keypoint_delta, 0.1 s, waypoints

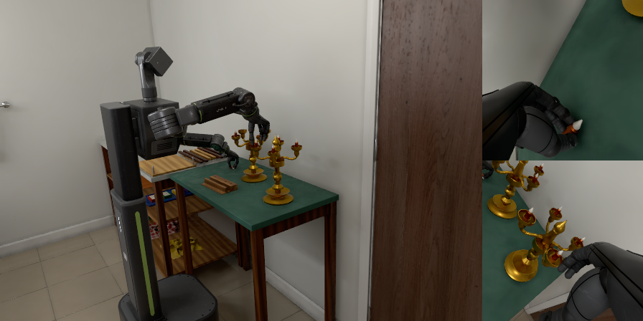R 42 363 1448, 0 100 0, 61 0 79, 55, tips 13 5 105, 20 73 106, 5 73 105, -8 34 55, -17 33 50. L -92 679 2116, -12 96 25, -89 0 -45, 8, tips 13 -28 105, 21 -49 106, 6 -48 105, -8 -34 52, -18 -33 47. Base. Camera 695, -2 29 96, 100 6 0

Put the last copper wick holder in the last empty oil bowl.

R500500500500500501501500500t500500500i500500500m500501500r500500500l500500500 L501467498506499503492500496t502492498i499506498m499504499r500500498l500499497 B500500500
